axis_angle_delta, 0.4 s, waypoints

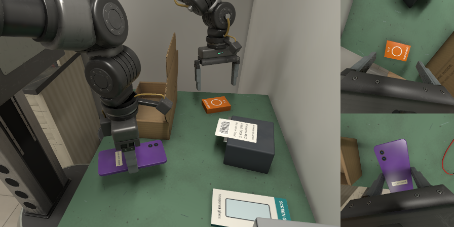R 507 -237 88, 0 -1 -100, 38 -92 1, 71. L 697 97 87, 6 -15 -99, -94 -35 0, 110. Base. Camera 663 -566 474, -15 78 -61, 99 16 -3

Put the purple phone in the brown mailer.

right position: -4.8 10.1 2.2; rotation: -0.02 0.02 1.00 33.0; gripper: 6.0
left position: 0.1 0.0 0.0
base: 0.0 0.0 0.0
